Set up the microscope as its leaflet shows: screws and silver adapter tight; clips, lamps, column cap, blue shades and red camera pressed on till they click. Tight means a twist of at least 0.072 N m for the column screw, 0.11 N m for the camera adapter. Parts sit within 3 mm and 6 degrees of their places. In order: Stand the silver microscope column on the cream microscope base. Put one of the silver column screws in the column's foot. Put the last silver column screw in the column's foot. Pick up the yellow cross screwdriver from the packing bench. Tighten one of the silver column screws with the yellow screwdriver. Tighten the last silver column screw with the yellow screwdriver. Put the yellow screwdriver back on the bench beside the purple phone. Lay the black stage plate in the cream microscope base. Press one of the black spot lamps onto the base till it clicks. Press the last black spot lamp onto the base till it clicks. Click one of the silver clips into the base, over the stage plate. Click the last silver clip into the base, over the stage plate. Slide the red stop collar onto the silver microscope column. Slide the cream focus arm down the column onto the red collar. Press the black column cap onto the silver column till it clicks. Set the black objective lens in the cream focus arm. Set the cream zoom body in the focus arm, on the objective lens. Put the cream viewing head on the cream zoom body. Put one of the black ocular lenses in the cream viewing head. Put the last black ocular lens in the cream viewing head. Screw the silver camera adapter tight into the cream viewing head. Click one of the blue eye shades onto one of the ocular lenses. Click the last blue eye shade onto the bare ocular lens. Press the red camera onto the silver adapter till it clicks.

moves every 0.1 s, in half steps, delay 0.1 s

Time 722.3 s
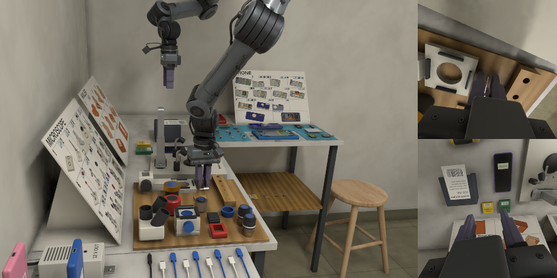C518 R463567621500600500526500404046e497487684 L499627520500600500596500530015e526504473

hold
L502500499
hold
hold
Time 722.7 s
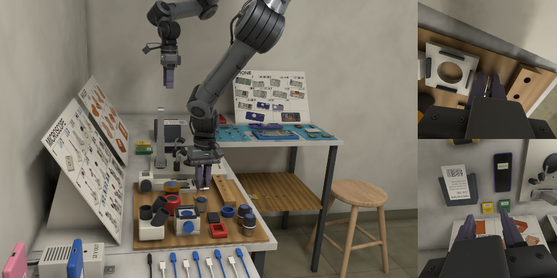C518 R463567621500600500526500404046e497487684 L499627520500600500596500530013e526503472

hold
hold
hold
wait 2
L500476503502500499500
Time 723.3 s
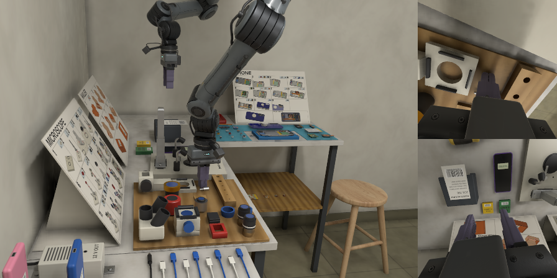C518 R463567621500600500526500404046e497487684 L499627520500600500596500530000e526503472

L501452507505498496500
L501450514512490490500
L506462526523482484500
L509466539531476478500
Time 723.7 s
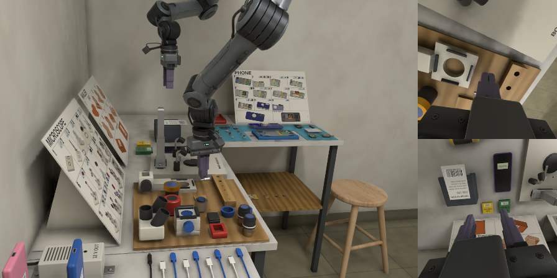C518 R463567621500600500526500404046e497487684 L499618523506599511593491536000e527501466

L508466545535472474500
L507464546540470473500
L507464546540470473500
L505462547540470473500
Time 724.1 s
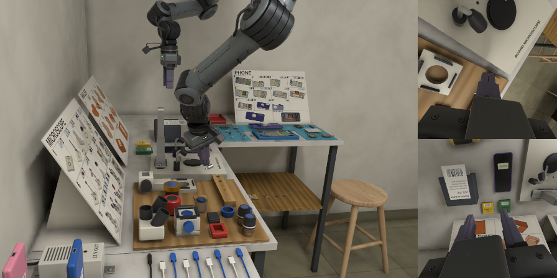C518 R463567621500600500526500404046e497487684 L501610533519589541579461548000e529501465

L504462549540470473500
L502460547540470473500
R503500497500500500473 L504460546540470473500
R516502479500502500500e491502492 L501460546540470473500
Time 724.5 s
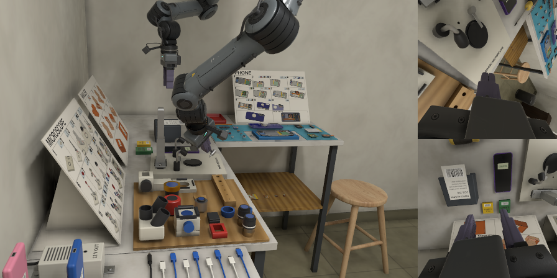C518 R463567621500600500526500404046e497487684 L501602543523571566559436549000e532503466

R534504457500506500500e479504484 L501458546540470473500
R549506434500508500500e466508471 L501458543540470473500
R561506420500508500500e452512457 L500458541540470473500
R566506413500510500500e440512443 L498458542540470473500
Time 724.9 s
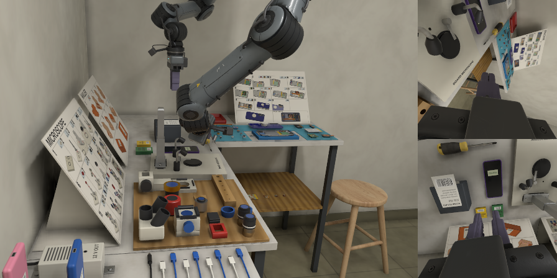C518 R474568608500600500521500402019e490489678 L501592554515540591530411534000e537507470

R567506412500510500500e435512429 L497458541538470474500
R567508412500510500500e433510415 L498458538538470474500
R569508413499510498500e435506404 L498462535537472475500
R567506414500510497500e439506390 L497470528530476480500
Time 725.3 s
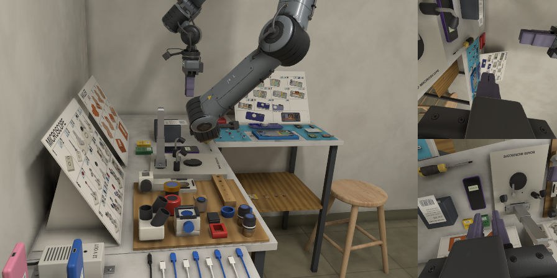C518 R489570589500600499514499401019e475491660 L501583562498510599507401510000e543512477

R567506414502510499500e447506378 L496478521523482487500
R567506414500510500500e461506372 L499488508
R562506418500510500500e473502375 L500494503503498497500
R549504434500508500500e482496396
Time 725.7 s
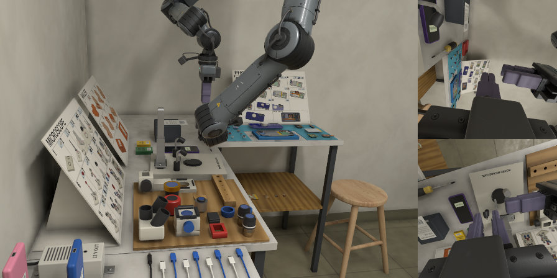C518 R503571570500600500506500400019e467492632 L500579565491500600500400500000e546514479

R536502453500506500500e489492424
R519502476e496494460
R506500492e498498488
hold
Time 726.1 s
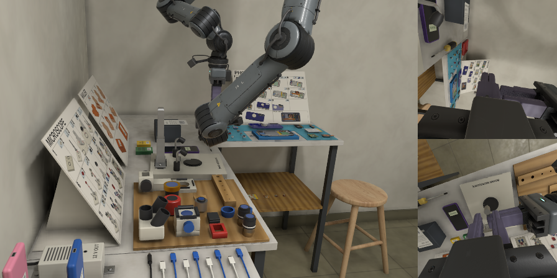C518 R508572564500600500503500400019e466491621 L500579565491500600500400500000e546513479

hold
R500500500
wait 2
R501518502500498500500e494494499
R501536502499496498500e492490496
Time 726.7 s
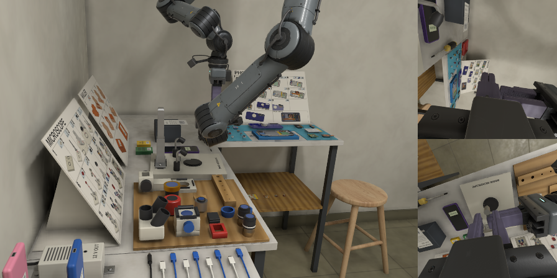C518 R508572564500600500504500400019e465490621 L500579565491500600500400500000e546513479

R501540502e491488492
R501536502e491488489
R500520500e495492491
R500506500
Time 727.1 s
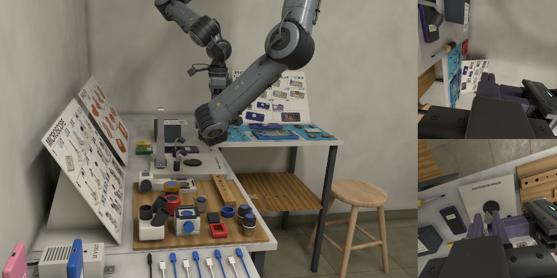C518 R508580564500600500505500400019e463488619 L500579565491500600500400500000e546513479

hold
R500500500500500500481
hold
hold
hold
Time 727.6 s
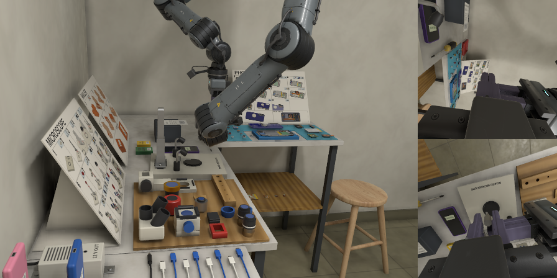C518 R508581564500600500505499400019e463488619 L500579565491500600500400500000e546514479

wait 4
L500500500500500500517
hold
hold
hold
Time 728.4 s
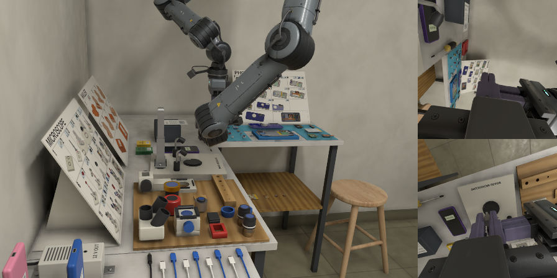C518 R508581564500600499505499400011e463488619 L500579565491500600500400500002e546514479

hold
hold
L500500490
L502500470
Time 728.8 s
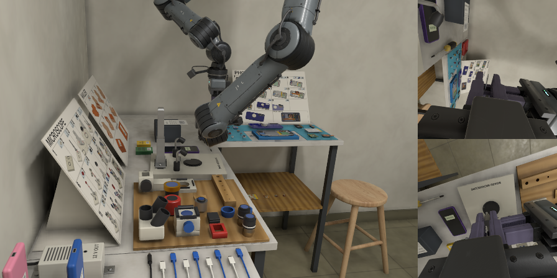C518 R508581564500600500505500400011e463488619 L500579564491500600500400500017e546513479

L505500449
L507500435
L505500437
L502500449
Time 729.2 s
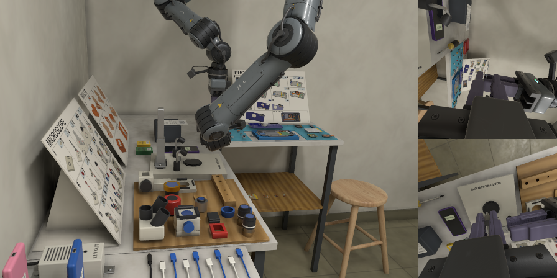C518 R509581564500600499505499400011e463488619 L502580552491501600500400501017e546511473

L502500467
hold
hold
hold
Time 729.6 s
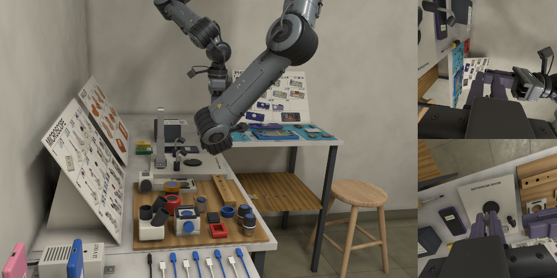C518 R508581564500600500505500400011e463488619 L502580547491500600500400500017e545510471

L500500500
R500498500 L502500496498500501500
R500486500 L502508477488496502500
R499476498500504500500 L504518451475490505500e562484452
R496490495500520500500 L507524422462486507500
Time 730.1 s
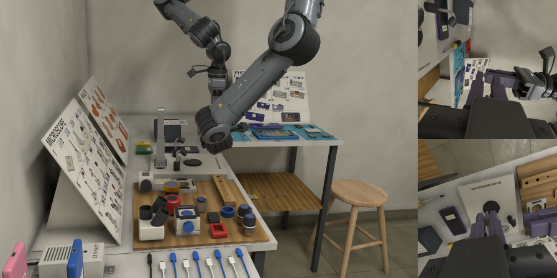C518 R508578564500600499505499400011e463487619 L502581544488506599501400506017e552508466

R489510496502538499500 L505528405454484509500
R485520497502562499500 L506532397449484510500
R481524495500582500500 L505530395449482510500
R475534495500588500500 L507530394449482510500
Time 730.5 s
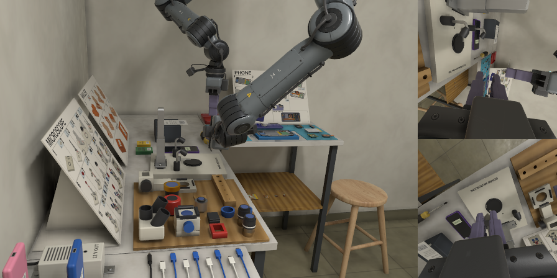C518 R506580563501600500468500405011e466491623 L504587524476539589505409541017e571500453

R472540494500588500500 L507530394448482509500
R468544492501590502500 L505528393448482509500
R467546491501590502500 L507528391449482510500
R467548491498590501500e527524514 L508528390449482510500
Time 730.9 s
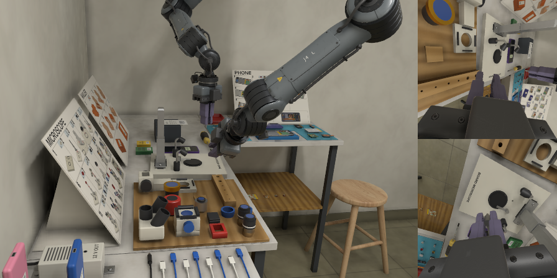C518 R499590562501600501415501447011e472497627 L505593500462567563502432573017e584490446

R465550492498590501500 L508526390449482510500
R462550492498590501500 L508524390448482512500e531474490
R465548492500588500500 L508524390448482512500
R465548492500588500500 L510524392449482510500
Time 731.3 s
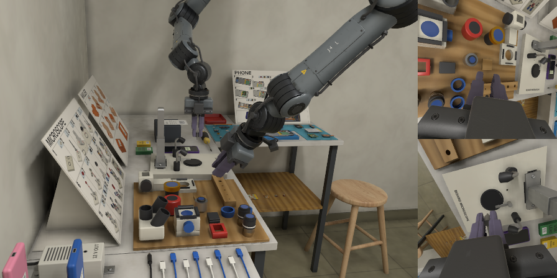C518 R493599560501600500400501504011e477502629 L507598478451581533496460592017e590485444

R467548491498590501500 L509520397452482508500
R467546491500590503500e534522491 L507516417461486506500
R468544492501588502500e531520485 L506512441471490506500
R470538491498588501500e535520487 L503508469
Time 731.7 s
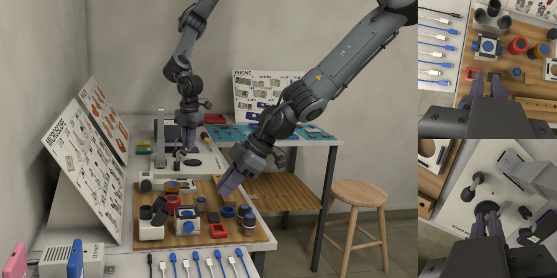C518 R484611558500600500432500573011e487508627 L509602455444583495485496599017e594485447

R479532494498586501500e538520490 L502504493496498501500
R481528495500570500500e530516489
R483522495500550500500e520510486
R490512498498526501500
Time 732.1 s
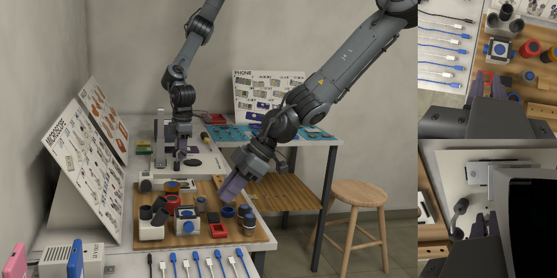C518 R479618557501600500483500599011e494512624 L510603453444582491483500599017e595486448

R497504497498508501500 L500500500
hold
hold
hold
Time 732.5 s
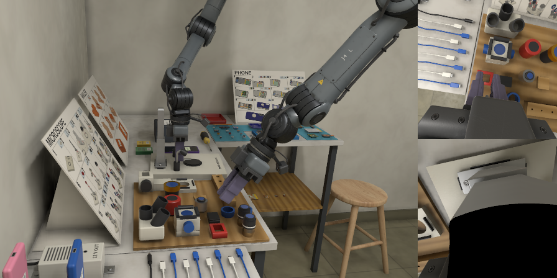C518 R479619556500600500491500600011e494512624 L509603453444582491483500599017e595486448

hold
R500504500500498500500
R500508500500496500500
R500510500
R500510500
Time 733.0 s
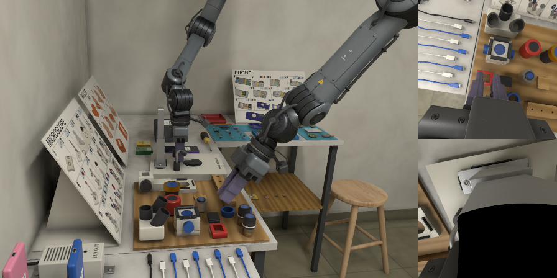C518 R479621556500600500489500599011e494512623 L509603453444582491483500599017e595486448

hold
hold
hold
R500508500
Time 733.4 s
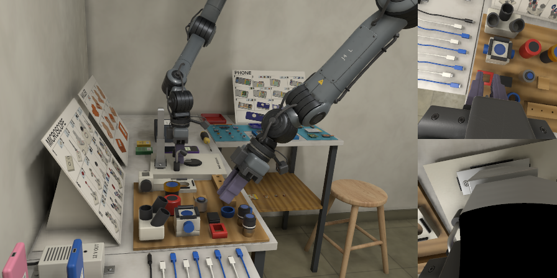C518 R479622556500600500489500599011e494512622 L509603453444582491483500599017e595486448

R500516500
R500518500
R500516500
hold
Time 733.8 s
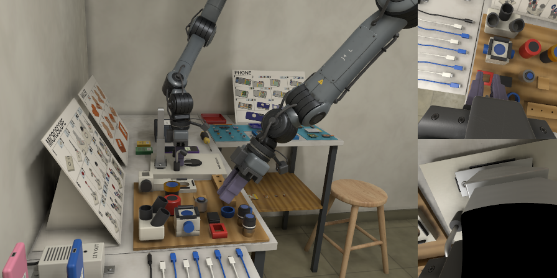C518 R479624556500600500489500599012e495512620 L509603453444582491483500599017e595486448

hold
R500512500
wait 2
R500504500
R500498500500500500500
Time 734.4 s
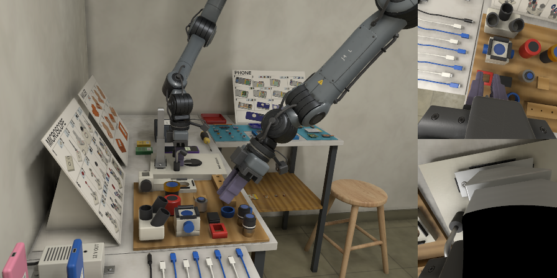C518 R479624556500600500489500599011e495512621 L509603453444582491483500599017e595486448

R500496500
hold
hold
R500500500
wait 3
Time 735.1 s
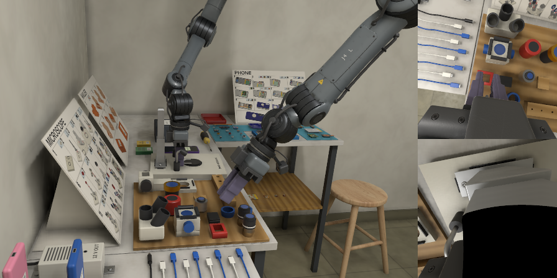C518 R479624556500600500488500599011e495512620 L509603453444582491483500599017e595486448

R500500500500500500510
R500500500500500500506
hold
hold
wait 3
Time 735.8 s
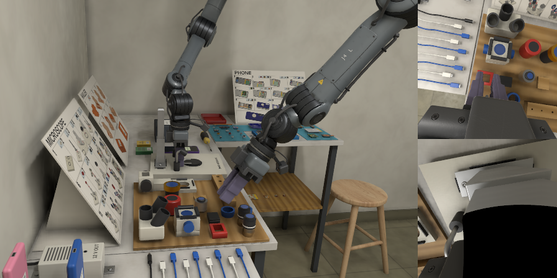C518 R479624556500600500488500599017e495512621 L509603453444582491483500599017e595486448

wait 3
R501474502 L500518500498500501536
R502446506 L500536500
R507434528502498499500 L498550504
R515432544 L498556501
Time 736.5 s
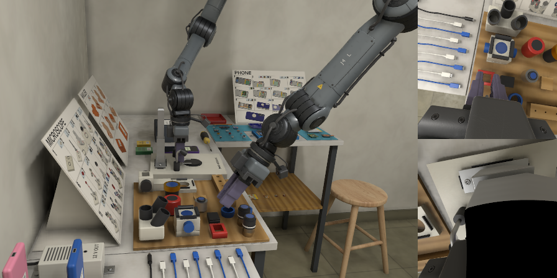C518 R479616557500600500488500599017e495512629 L509608453443582490484500599028e593491452

R518426557500496500500e510496582 L501550502
R518422570500496500500e511492584 L501538502
R510424579500494500500 L502520499
R503430586502494499500
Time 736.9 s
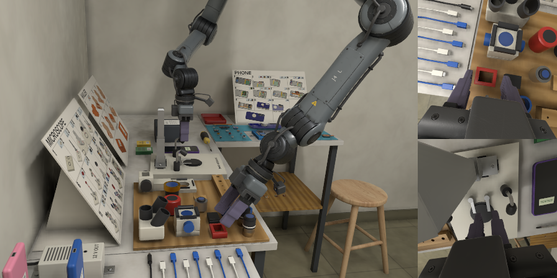C518 R483600571500600500486500599017e498511647 L509618453443582490484500599053e590497456

R495438592502494499500
R487446595502494499500 L500500500
R479450597502494499500e482450582
R472452595500494500500e459428585
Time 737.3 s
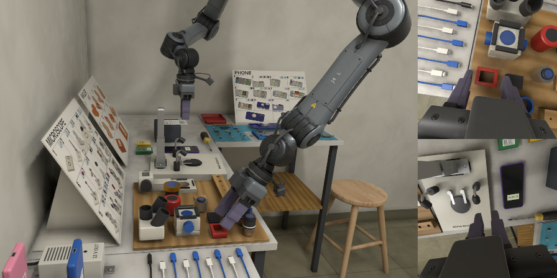C518 R481586590500600500481500598017e497503665 L509618453443582490483500599053e590497457

R462450593500494500500e455418581
R460448590502494499500e461416573
R453446582502494499500e472422561
R448448573e485432551
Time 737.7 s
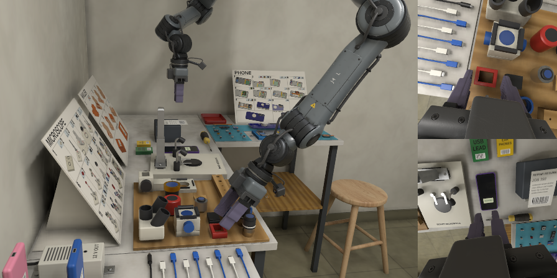C518 R472575610500600500476500597017e489485681 L509618453443582490483500599053e590497456

R456458557500496500500e489444537
R468470539e487454526
R482484520e492474512
Re497492503
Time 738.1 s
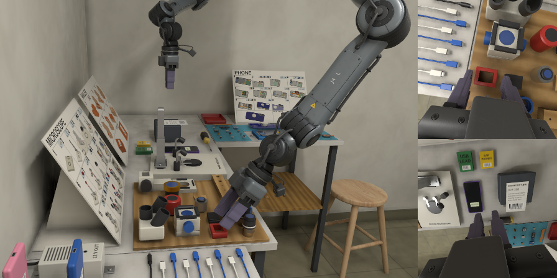C518 R464567621500600500474500597017e487476687 L509618453443582490483500599053e590497456

hold
hold
L500514500
L500530500
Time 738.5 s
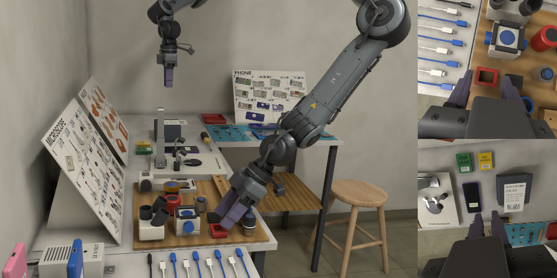C518 R463567621500600500474500597017e487475687 L509618453443582490483500599053e589498457

L498534501
L498528501
L502516499
hold
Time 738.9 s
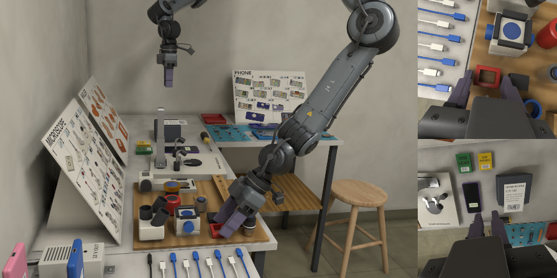C518 R463567621500600500474500597017e487475687 L509625453443582490483500599053e586502461

L500500500
L500500500502500499460
L500500500502500499460
L499498498500498500460
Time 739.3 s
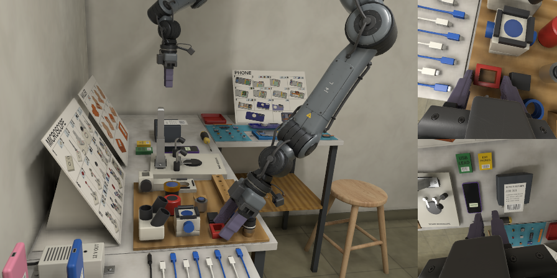C518 R463567621500600500474500597017e487475687 L509625453444582491484500599053e586502461

L500500500500500500460
L501500502500500500490
L500500500500500500490
L500500500500500500490
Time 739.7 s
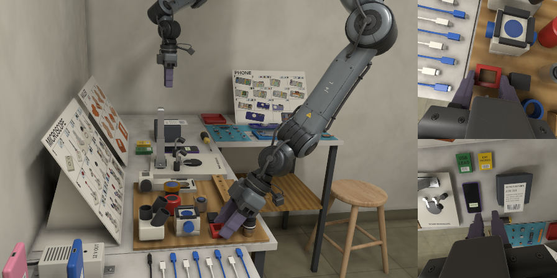C518 R463567621500600500474500597017e487475687 L509625453444582491483500599045e586502461

hold
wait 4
L496484508
L491464520
L485448538
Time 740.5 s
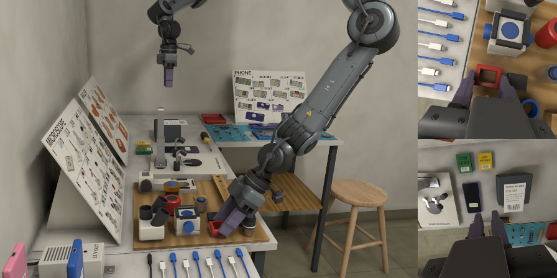C518 R463567621500600500474500597017e487475687 L508621455444582490483500599045e588500459

L477438557
L472432567500502500500
L469428569e513482484
L468424572498502501500e508486488
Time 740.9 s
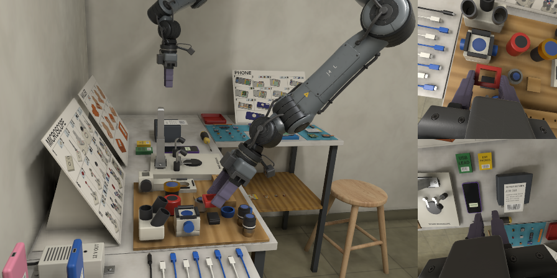C518 R463567621500600500474500597017e487475687 L503607468444582491484500599045e593495456

L470424574
L470426574501502502500
L468428572
L468426572500502500500
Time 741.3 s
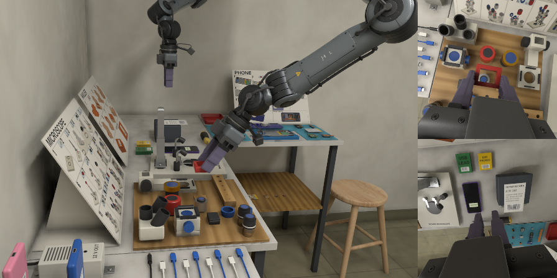C518 R463567621500600500474500597017e487475687 L496590484443582491485500599045e594494456

L470426574
L468428575
L466434579500502500500
L463444584e472542541
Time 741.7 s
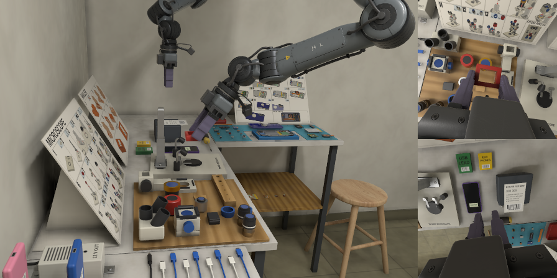C518 R463567621500600500474500597017e487475687 L489574501443582492486500599045e592500461

L462456590e458550553
L459470595500502500500
L458484601
L458494601500502500500
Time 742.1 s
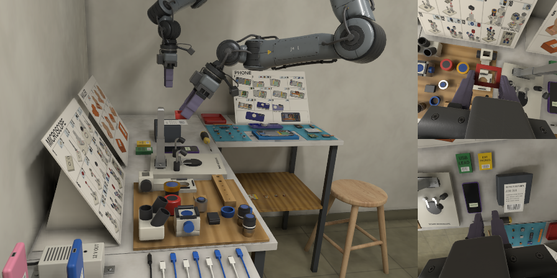C518 R463567621500600500474500597017e487475687 L480567521443582493488500599045e581511475

L458498601
L459500598500502500500
L458500601
L460502597500502500500
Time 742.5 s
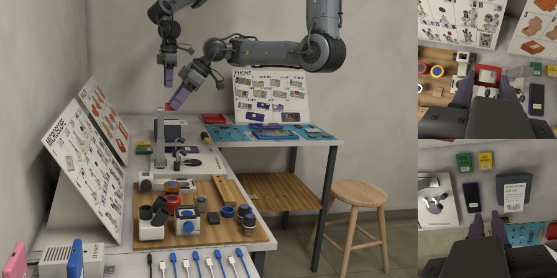C518 R463567621500600500474500597017e487475687 L470567543443582494489500599045e566519494

L462506590
L472512570500502500500e462502554
L481516546
L492512522
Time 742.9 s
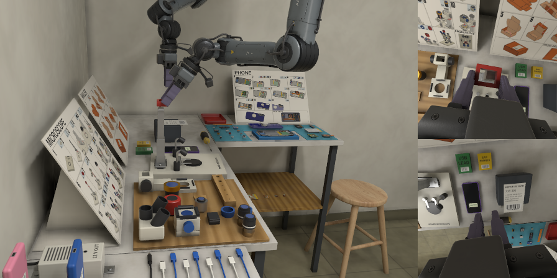C518 R463566621500600500474500597017e487475687 L464570559443582494490500600045e557519507

hold
hold
hold
hold
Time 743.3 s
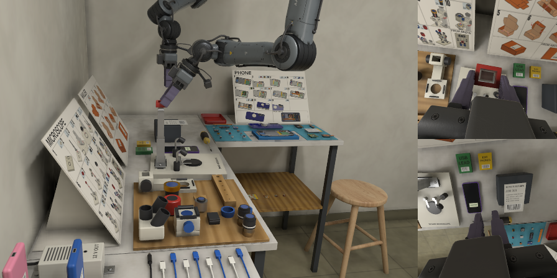C518 R463567621500600500474500597017e487475687 L463570560443582494490500600045e557519508

hold
L500506500
L500514500
L501518502
L501518502
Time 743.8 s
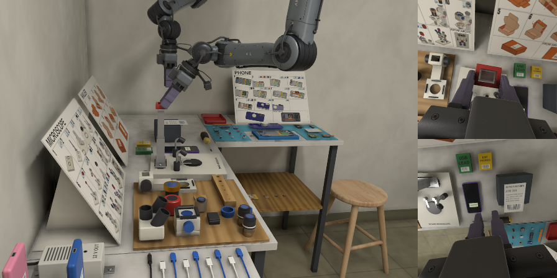C518 R463567621500600500474500597017e487475687 L463573560443582494490500600045e557519508

L502524499
L503534500500500500500
L503538500
L503540500
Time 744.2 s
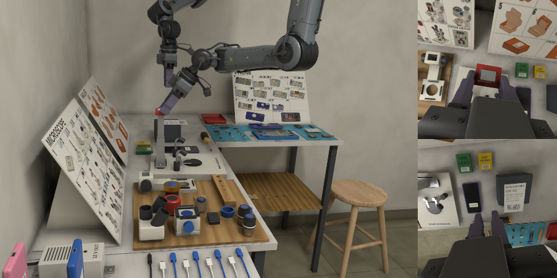C518 R463567621500600500474500597017e487475687 L463579560443582494490500600045e559519509

L503542500
L503542500500500500500
L503542500
L503542500
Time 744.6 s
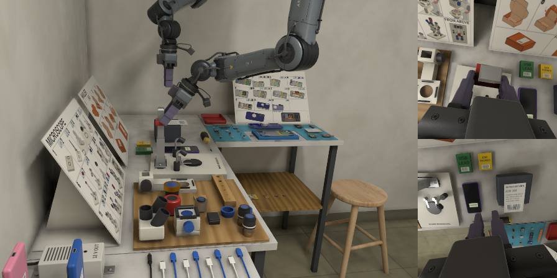C518 R463567621500600500474500597017e487475687 L463588560442581494490501600045e559519511

L503540500
L503540500
L503534500
L503526500
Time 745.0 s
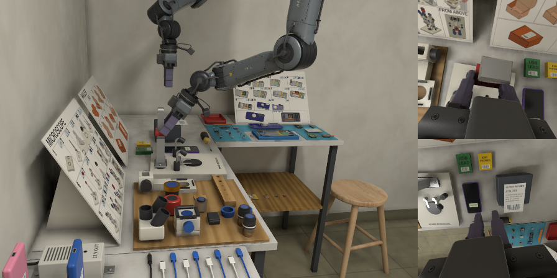C518 R463567621500600500474500597017e487475687 L463597560442581494490500600045e558519513

L503516500
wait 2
L503504500499500498510
L503504500499500498507
hold
